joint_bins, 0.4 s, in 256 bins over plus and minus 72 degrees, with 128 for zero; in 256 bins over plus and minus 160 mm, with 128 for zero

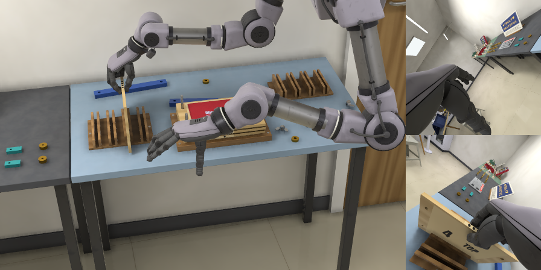R joints 17 -4 79 -1 -59 -5, 583 -230 163, 0 1 -100, 100 9 0, 4, tips 15 38 124, 21 56 125, 5 56 125, -11 40 64, -27 38 58. L joints -20 18 130 0 -50 0, 432 342 310, 41 23 -89, -91 21 -36, 96, tips 15 12 123, 26 -105 124, 5 -106 125, -16 -106 122, -40 -102 103. Torso joints 658. Base. Camera 428 1551 1264, -4 -81 -59, -100 7 -3

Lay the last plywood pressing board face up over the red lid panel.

129 127 137 127 118 128 0 129 130 126 128 125 127 128 126 127 128 128 126 128 128 126 128 128 128 128 128 128 255 128 128 128 128 128 128 128 128 128 128 128 128 128 128 128 128 128 128 128
